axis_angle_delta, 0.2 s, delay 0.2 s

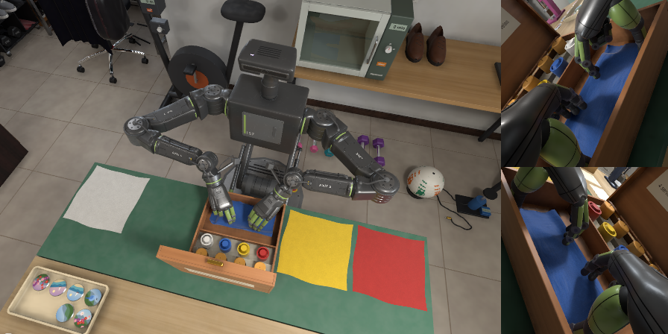R 405 -46 788, 9 8 -99, 74 66 12, 74, tips 17 2 125, 23 91 126, 7 91 126, -10 40 66, -22 39 59. L 389 84 788, 10 -7 -99, -82 56 -12, 75, tips 16 -1 124, 21 -91 126, 4 -91 125, -13 -92 122, -27 -91 108. Base. Camera 844 170 1864, -52 -15 -84, -29 96 1

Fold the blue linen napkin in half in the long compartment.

right position: -0.3 0.3 -0.2; rotation: 0.80 -0.50 -0.34 0.1; gripper: 7.8; thumb: -0.1 -0.1 0.0; index: 0.0 0.0 0.0; middle: 0.0 -0.2 0.0; ring: 0.0 0.0 0.0; little: 0.0 0.0 -0.1
left position: -0.3 -0.3 0.0; rotation: -0.66 -0.75 0.04 0.2; gripper: 8.2; thumb: 0.0 0.5 -0.1; index: 0.0 -0.1 0.0; middle: 0.0 -0.1 0.0; ring: 0.0 -0.1 0.0; little: -0.1 -0.2 0.0
base: 0.0 0.0 0.0
